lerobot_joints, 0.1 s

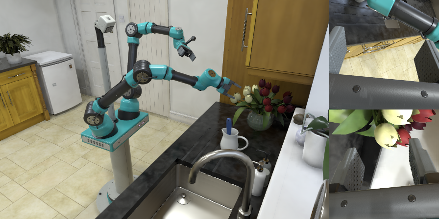R joints -29 52 71 -76 14 139, 846 147 1174, 80 36 -49, 33 41 85, 62. L joints 2 -9 105 52 45 131, 478 277 1326, 68 -67 -29, -48 -71 51, 94. Camera 1121 -1214 1748, -44 78 -46, 88 48 -3
{"right_j1.pos": -29.3, "right_j2.pos": 52.4, "right_j3.pos": 70.7, "right_j4.pos": -75.7, "right_j5.pos": 14.3, "right_j6.pos": 139.1, "right_grip.pos": 66, "left_j1.pos": 1.9, "left_j2.pos": -9.3, "left_j3.pos": 105.1, "left_j4.pos": 51.8, "left_j5.pos": 44.9, "left_j6.pos": 130.9, "left_grip.pos": 100}

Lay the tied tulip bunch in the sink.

{"right_j1.pos": -29.4, "right_j2.pos": 57.7, "right_j3.pos": 59.9, "right_j4.pos": -58.5, "right_j5.pos": 17.0, "right_j6.pos": 121.4, "right_grip.pos": 66, "left_j1.pos": 1.9, "left_j2.pos": -9.3, "left_j3.pos": 105.1, "left_j4.pos": 51.8, "left_j5.pos": 44.9, "left_j6.pos": 130.9, "left_grip.pos": 100}
